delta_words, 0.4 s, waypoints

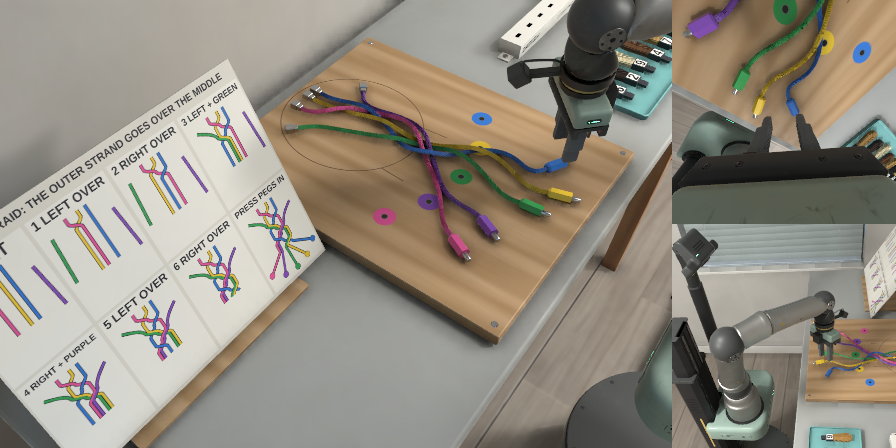R 330 672 752, 8 99 14, -10 -13 99, 34. Camera 751, 0 75 66, 100 0 0

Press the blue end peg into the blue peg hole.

R left 1 down 15 away 16 tipaway 1 ccw 11 tipright 22
